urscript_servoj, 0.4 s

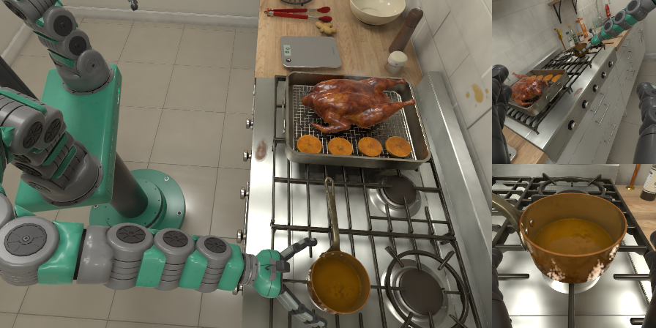R joints 23 8 37 27 -30 -3 36, 678 -616 99, 92 -21 -34, -20 -98 7, 126, tips 0 -83 141, 12 82 142, -12 82 142. L joints 51 -3 9 36 56 31 -66, 384 134 316, 40 -91 -9, -85 -33 -41, 126, tips 0 75 145, 12 -74 147, -12 -74 147. Camera 502 -686 771, 9 48 -87, 99 -14 2
servoj([0.4058, 0.1340, 0.6507, 0.4696, -0.5218, -0.0588, 0.6359]) # right
rq_move(0) # right
set_thumb([0.000, -0.083, 0.141]) # right
set_index([0.012, 0.082, 0.142]) # right
set_middle([-0.012, 0.082, 0.142]) # right
servoj([0.8983, -0.0554, 0.1606, 0.6249, 0.9855, 0.5383, -1.1446]) # left
rq_move(0) # left
set_thumb([0.000, 0.075, 0.145]) # left
set_index([0.012, -0.074, 0.147]) # left
set_middle([-0.012, -0.074, 0.147]) # left

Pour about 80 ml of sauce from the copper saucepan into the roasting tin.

servoj([0.2853, 0.1562, 0.6430, 0.4291, -0.7849, -0.0610, 0.9642]) # right
set_thumb([0.000, -0.083, 0.140]) # right
set_index([0.012, 0.081, 0.143]) # right
set_middle([-0.012, 0.081, 0.143]) # right
servoj([0.8975, -0.0553, 0.1604, 0.6247, 0.9855, 0.5384, -1.1443]) # left
